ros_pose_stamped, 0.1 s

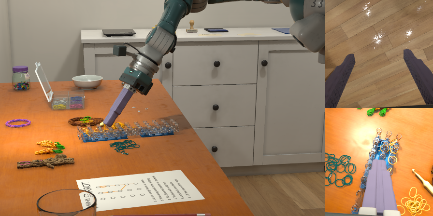R 531 -367 42, 54 -25 -80, -43 -90 0, 0. L 393 298 40, 4 -4 -100, -92 -38 -3, 80. Camera 1454 477 396, -78 -58 -25, -60 80 0
right_pose: {position: {x: 0.5315, y: -0.3671, z: 0.0418}, orientation: {x: 0.926, y: -0.207, z: 0.309, w: 0.068}}
right_gripper: {position: 0.0000}
left_pose: {position: {x: 0.3933, y: 0.2981, z: 0.0399}, orientation: {x: 0.830, y: -0.557, z: 0.028, w: 0.004}}
left_gripper: {position: 0.0800}

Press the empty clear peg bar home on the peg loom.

right_pose: {position: {x: 0.5311, y: -0.3663, z: 0.0419}, orientation: {x: 0.928, y: -0.207, z: 0.302, w: 0.068}}
right_gripper: {position: 0.0002}
left_pose: {position: {x: 0.3919, y: 0.2996, z: 0.0402}, orientation: {x: 0.830, y: -0.557, z: 0.027, w: 0.004}}
